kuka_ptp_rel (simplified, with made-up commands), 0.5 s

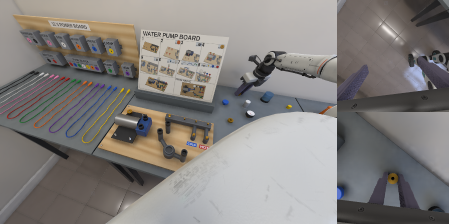R joints 81 90 -102 62 -76 55 -12, 369 -739 17, 26 -10 -96, -34 -94 0, 26. L joints 146 84 -117 112 -74 114 -150, 330 430 270, 0 0 -100, 0 -100 0, 128. Torso joints 392. Base. Head -34 49. Camera 135 -44 507, 54 -37 -76, -56 -83 0

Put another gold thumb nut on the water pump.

R: PTP_REL {A1 9.88, A2 14.03, A3 2.20, A4 21.36, A5 -4.72, A6 11.35, A7 -18.41}
R: GRIP(0.2)
L: PTP_REL {A1 -3.86, A2 0.32, A3 3.72, A4 0.14, A5 -0.44, A6 0.08, A7 0.04}
SET_torso({t1 2.2})
